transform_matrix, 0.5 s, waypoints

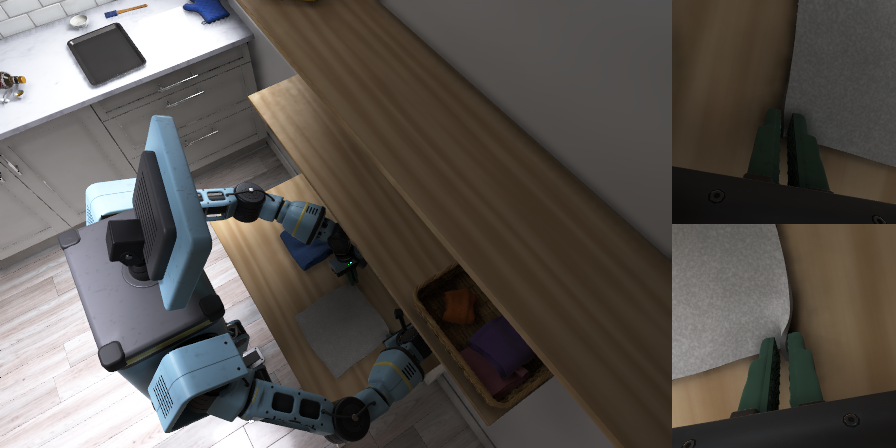R 506 -309 827, -1 43 -90, 100 1 0, 9. L 508 -79 825, 0 -41 -91, -100 0 0, 8. Base. Camera 158 -553 2236, 26 43 -87, 85 -53 -1
right matrix: -0.004 1.000 -0.005 0.506 0.902 0.006 0.431 -0.309 0.431 -0.003 -0.902 0.827; gripper: 0.009
left matrix: 0.000 -1.000 0.004 0.508 -0.913 -0.002 -0.408 -0.079 0.408 -0.003 -0.913 0.825; gripper: 0.008
base: 0.000 0.000 0.000

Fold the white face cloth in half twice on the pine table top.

right matrix: -0.008 1.000 0.003 0.521 0.910 0.006 0.415 -0.310 0.415 0.006 -0.910 0.829; gripper: 0.032
left matrix: 0.001 -1.000 0.001 0.523 -0.917 -0.001 -0.399 -0.078 0.399 0.000 -0.917 0.827; gripper: 0.032
